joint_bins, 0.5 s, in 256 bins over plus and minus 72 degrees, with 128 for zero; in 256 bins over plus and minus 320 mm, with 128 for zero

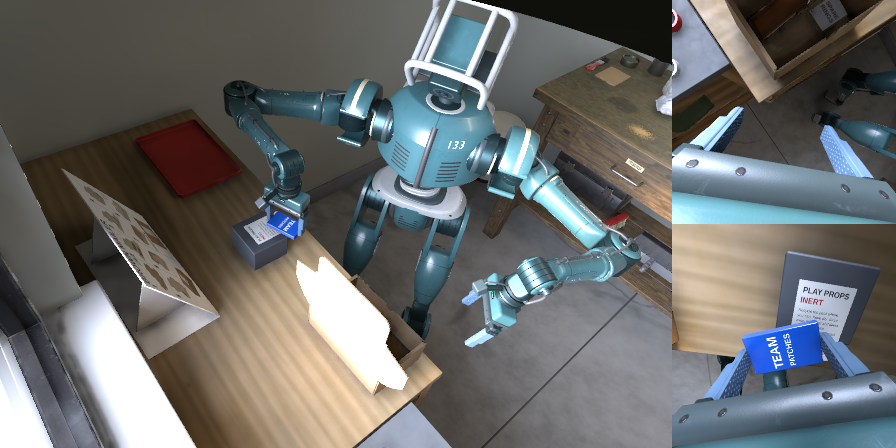R joints 85 75 -84 130 90 -93 63, 338 -291 971, -1 -1 -100, -14 -99 1, 88. L joints 73 60 -63 108 96 -86 -29, 453 227 1012, 9 -35 -93, -97 -26 0, 100. Torso joints 399. Base. Camera 1155 64 1957, -65 -17 -74, -37 92 11

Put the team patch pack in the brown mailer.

131 75 125 109 126 125 193 181 128 128 128 128 128 128 128 232 127 128 128 128
